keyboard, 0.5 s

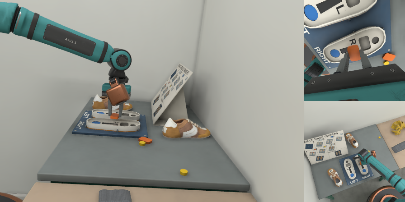R -121 318 990, 0 100 -1, 100 0 -4, 32. Camera 394, 2 24 97, 99 -10 0

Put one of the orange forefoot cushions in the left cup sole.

> d22 f7 w99 q5 x10
